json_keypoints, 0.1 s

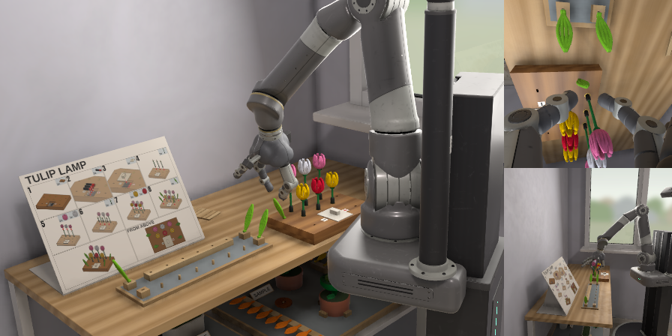R 443 -195 930, 11 -29 -95, 93 -32 20, 27, tips 0 -26 176, 30 119 162, 0 24 178, -30 121 160. Base. Camera -342 1381 1608, 45 -83 -33, -89 -46 -6
{"arm": {"points": [430.4, -160.5, 1044.4, 421.0, -187.5, 925.5, 465.1, -202.6, 934.9], "thumb": [0.0, -26.4, 176.1], "index": [30.3, 118.7, 162.1], "middle": [0.0, 24.4, 177.9], "ring": [-30.3, 121.4, 159.7]}, "base": [0.0, 0.0, 0.000]}

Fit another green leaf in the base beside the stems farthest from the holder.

{"arm": {"points": [450.4, -164.7, 1055.1, 434.0, -175.7, 934.4, 478.5, -191.8, 939.1], "thumb": [0.0, -26.4, 176.0], "index": [30.3, 124.7, 157.1], "middle": [0.0, 24.6, 177.8], "ring": [-30.3, 123.3, 157.4]}, "base": [-0.1, 0.0, 0.000]}
